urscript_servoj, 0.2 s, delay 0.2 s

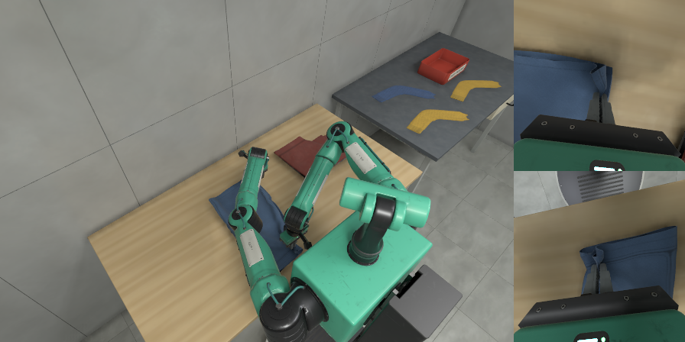R joints 88 24 -119 130 -111 69 -70, 347 -70 36, 0 0 -100, 0 100 0, 4. L joints 71 -19 -77 31 -122 79 49, 714 -163 35, 14 0 -99, -1 -100 0, 2. Torso joints 645. Base. Camera -88 454 1287, 51 -41 -76, -63 -77 -1
servoj([1.5444, 0.4200, -2.0706, 2.2664, -1.9428, 1.2039, -1.2151]) # right
rq_move(246) # right
servoj([1.2447, -0.3286, -1.3408, 0.5341, -2.1262, 1.3731, 0.8607]) # left
rq_move(249) # left
set_torso([0.645])
set_base([0.000, 0.000, 0.0000])

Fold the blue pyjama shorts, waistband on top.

servoj([1.5424, 0.4166, -2.0698, 2.2630, -1.9421, 1.2037, -1.2142]) # right
rq_move(250) # right
servoj([1.2434, -0.3220, -1.3407, 0.5418, -2.1258, 1.3731, 0.8607]) # left
rq_move(255) # left
set_base([0.000, 0.000, 0.0001])
